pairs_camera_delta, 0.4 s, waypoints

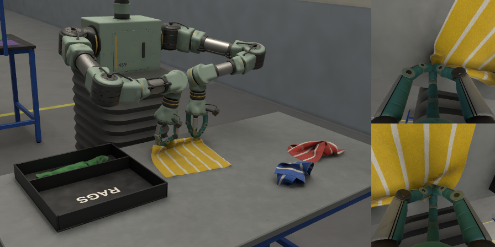R -90 72 1616, -23 92 33, -97 -23 -4, 0, tips 0 -10 145, 6 2 145, -7 4 146. L 39 43 1723, -4 94 34, -14 33 -93, 0, tips 0 7 146, 7 -5 147, -6 -4 147. Base. Camera 655, 4 -94 -34

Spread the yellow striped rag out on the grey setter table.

R: position x=-19 y=-7 z=+15 rotation rx=+0.9 ry=+0.7 rz=-4.3 grip=+25 thumb thumb_x=+0 thumb_y=+21 thumb_z=-13 index index_x=-29 index_y=-15 index_z=-25 middle middle_x=+29 middle_y=-17 middle_z=-26 | L: position x=-13 y=-6 z=+13 rotation rx=-0.1 ry=+1.4 rz=+0.6 grip=+33 thumb thumb_x=+0 thumb_y=-25 thumb_z=-17 index index_x=-30 index_y=+19 index_z=-27 middle middle_x=+30 middle_y=+18 middle_z=-27 | base forward=+0 left=+0 turn_left=+0.0
